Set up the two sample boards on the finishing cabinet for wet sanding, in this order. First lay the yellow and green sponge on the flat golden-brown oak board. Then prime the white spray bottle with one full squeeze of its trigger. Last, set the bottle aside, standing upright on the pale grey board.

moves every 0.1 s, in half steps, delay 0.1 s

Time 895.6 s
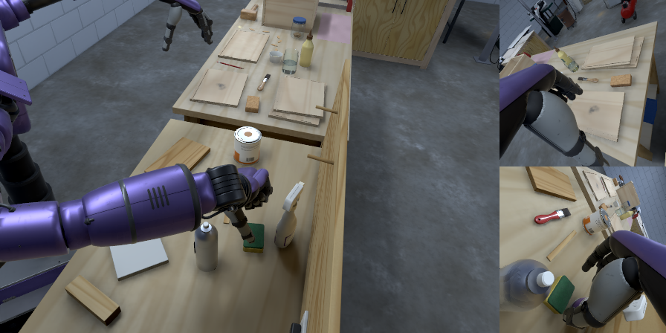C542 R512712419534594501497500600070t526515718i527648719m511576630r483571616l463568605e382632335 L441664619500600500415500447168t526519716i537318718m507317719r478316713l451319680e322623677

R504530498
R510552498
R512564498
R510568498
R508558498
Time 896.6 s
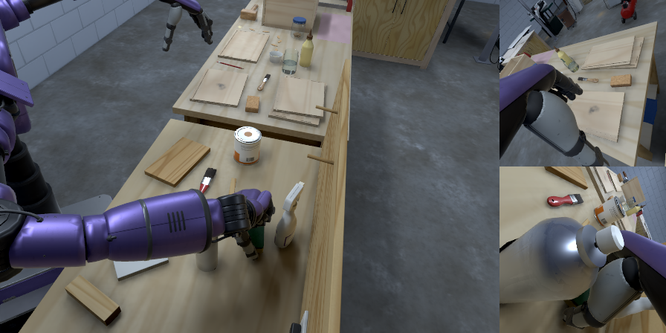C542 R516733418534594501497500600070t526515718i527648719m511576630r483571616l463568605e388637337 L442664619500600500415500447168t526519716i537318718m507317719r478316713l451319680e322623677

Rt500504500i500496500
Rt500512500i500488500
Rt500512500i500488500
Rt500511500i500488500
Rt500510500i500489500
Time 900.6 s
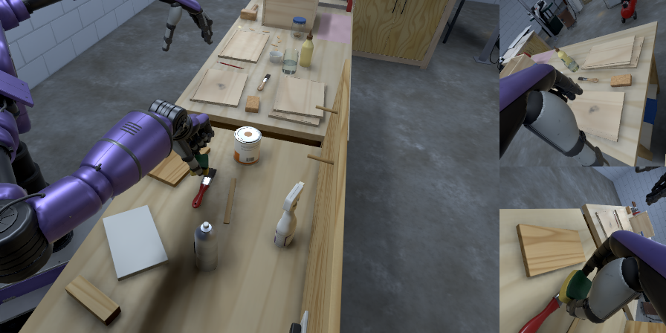C542 R461714488534594504482502598041t526534718i526626720m511576627r483571614l463569602e396645342 L441664619500600500415500447168t526519716i537318718m507317719r478316713l451319680e322623677

R435494582504492500500
R435496580504492500500
R440508572506492500500
R450526560504492500500e554564560
R465546541e538554545
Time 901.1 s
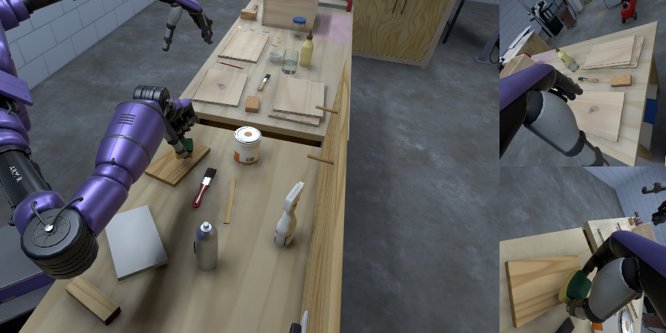C542 R446716509534594506477501597041t526534718i526626720m511576628r483571614l463569602e410661354 L441664619500600500415500447168t526519716i537318718m507317719r478316713l451319680e322623677

R479556523 L498498498
R488552506
R496538498t501505499
R498520496t501500500i500501500l501500501
R500508496t500491500i500512500m499500502r500500501
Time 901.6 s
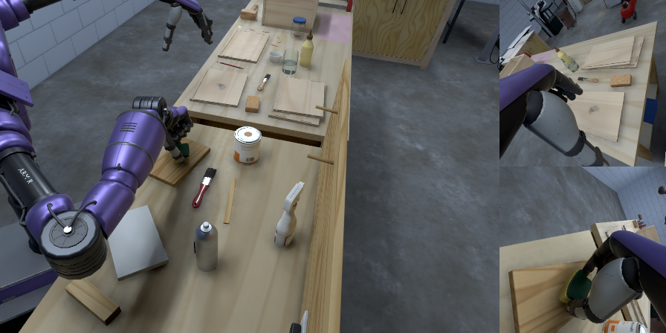C542 R443727512534594508476500597042t526533718i526627720m511576628r483571614l463569602e411665356 L441663619500600500415500447168t526519716i537318718m507317719r478316713l451319680e322623677

Rt500486500i500518500r500499502l500499502
Rt500487499i500516499
Rt501491499i501511499l500500501
Rt501497500i501503500
hold
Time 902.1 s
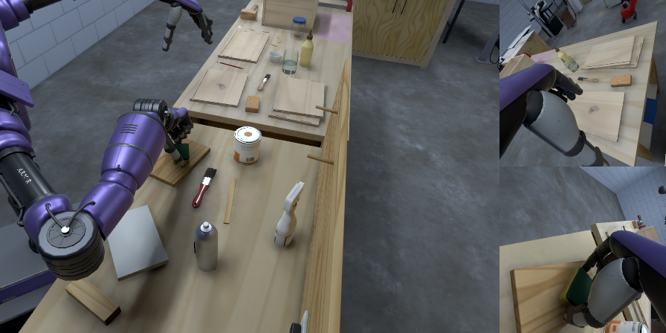C542 R443728512533594508476500597069t527516718i527648719m510576629r483570616l463568604e411665355 L441664619500600500415500447168t526519716i537318718m507317719r478316713l451319680e322623677

Rt500501500i500498500
hold
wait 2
R498480498t500498500i500503500
R498458498
R500430496
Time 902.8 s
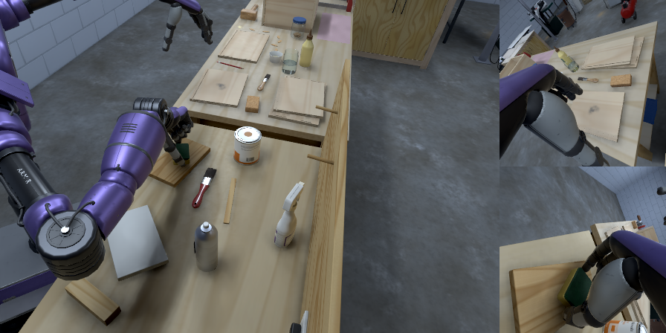C542 R443724512534594509476500597070t526516718i527648719m510576629r483570616l463568604e411664355 L441664619500600500415500447168t526519716i537318718m507317719r478316713l451319680e322623677

R506416490498504498500t500505500i500495500
R527418473498510492500
R547436454498514488500t500505500i500494500
R562460438497518484500t500504500i500495500
R572478430495520480500t500504500
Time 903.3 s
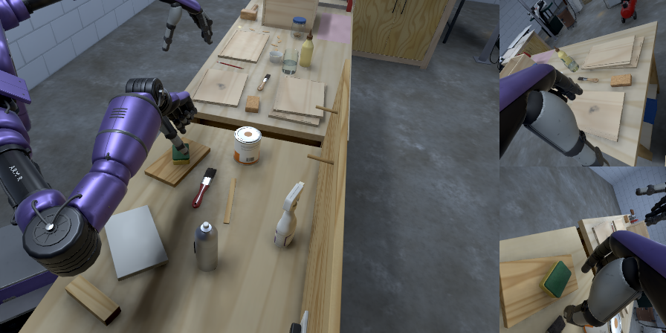C542 R453706503542591504485502599061t527522718i527642719m510576630r483570616l463568604e407655350 L441664619500600500415500447168t526519716i537318718m507317719r478316713l451319680e322623677

R574486427495522480500i500497500m500500499r500501499l500500499
R574486427495522478500m500500501r500501500l501500500
R574486425495522478500t500502500i500497500m501500500r500500499l501500499
R574488425495522476500t500499500i499500500m500500501r500500501l501500500
R574488427495522476500t499500500
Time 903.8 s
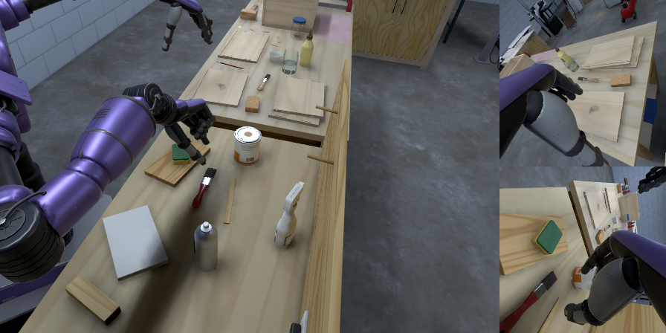C542 R476702482559580490508507599056t527525718i526638719m511576630r483570615l463568604e395642341 L441664619500600500415500447168t526519716i537318718m507317719r478316713l451319680e322623677

R574488427495522476500i500501500
R574488427495522476500
R574488429495520476500
R574486427493520476500
R574488427493522478500e522528511
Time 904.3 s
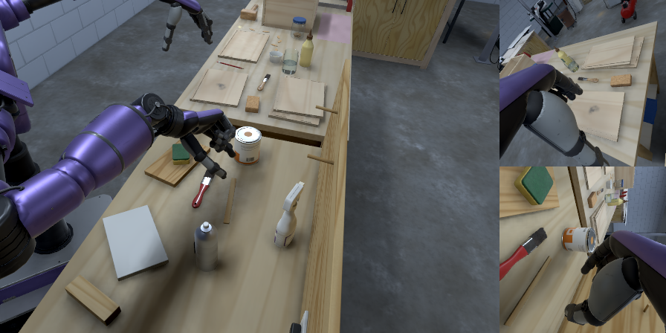C542 R495698464568569476527507596057t526524718i526639719m510576630r483570616l463568604e388635337 L441664619500600500415500447168t526519716i537318718m507317719r478316713l451319680e322623677

R576488429495522478500e526534513
R576488429495522476500e528536513
R574488429495520476500e528538513
R574488431495520476500e535538519
R568490438493518478500e541540523
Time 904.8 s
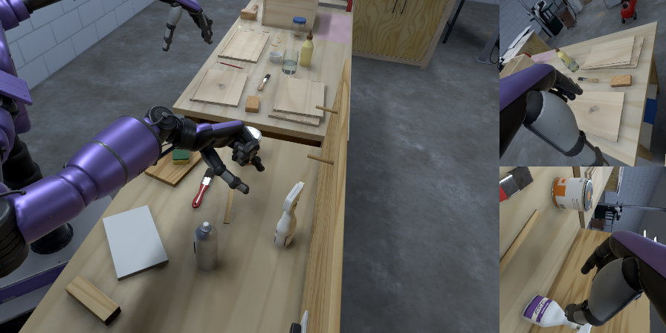C542 R516694445574554460547502588057t526524718i526639719m510576630r483570616l463568604e388636337 L441663619500600500415500447168t526519716i537318718m507317719r478316713l451319680e322623677

R556496446493516482500
R541492461496512486500
R523494473498508490500
R510496488
R502500496498500496500
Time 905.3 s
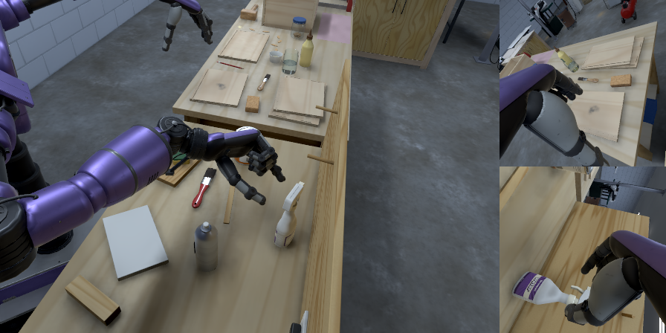C542 R526693435574547451555500583057t526524718i526639719m510576630r483570616l463568604e390638338 L441663619500600500415500447168t526519716i537318718m507317719r478316713l451319680e322623677

hold
hold
R506504492
R519514483
R533522473
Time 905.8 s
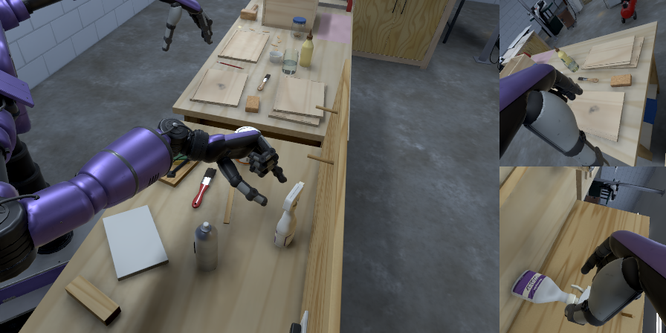C542 R529694434574545451555500583057t526524718i526639719m510576630r483570616l463568604e390638338 L441663619500600500415500447168t526519716i537318718m507317719r478316713l451319680e322623677

R541526469
R541520469
R537510471t501504500i500496500
R529502475t501506500i500495500m500500499r500500499l500500499
R523500479t500503500i500497500m501500500r499500500l500500501
